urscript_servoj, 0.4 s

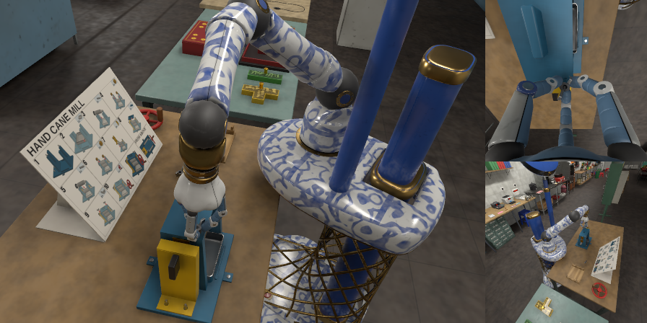R joints -48 51 66 85 -49 77 -52, 94 517 224, 4 0 -100, -99 14 -4, 12, tips 0 -15 147, 11 6 145, -13 7 145. Torso joints 574. Base. Camera -218 883 807, 40 -65 -65, -81 -58 8
servoj([-0.8418, 0.8909, 1.1584, 1.4816, -0.8614, 1.3357, -0.9161])
rq_move(233)
set_thumb([0.000, -0.015, 0.147])
set_index([0.011, 0.006, 0.145])
set_middle([-0.013, 0.007, 0.145])
set_torso([0.574])
set_base([0.000, 0.000, 0.0000])

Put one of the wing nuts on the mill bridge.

servoj([-0.8666, 0.9037, 1.1432, 1.4521, -0.8570, 1.3740, -0.9247])
rq_move(254)
set_thumb([-0.001, 0.001, 0.138])
set_index([0.008, -0.002, 0.143])
set_middle([-0.002, -0.007, 0.137])
set_base([0.000, 0.000, -0.0002])
